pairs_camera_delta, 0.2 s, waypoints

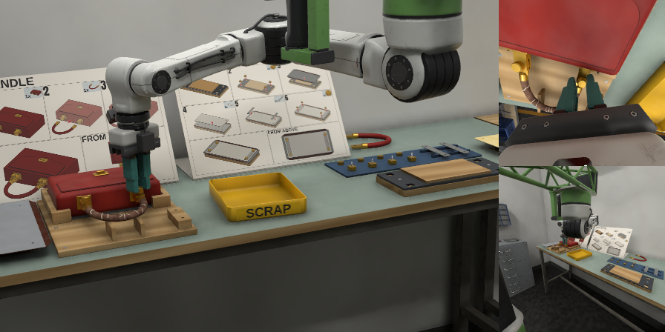R -229 38 1665, 4 96 28, 68 -23 70, 20. Base. Camera 563, -4 -96 -28

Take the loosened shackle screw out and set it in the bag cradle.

position x=+0 y=-1 z=+0 rotation rx=+1.1 ry=+27.6 rz=+8.2 | base forward=+0 left=+0 turn_left=+0.0
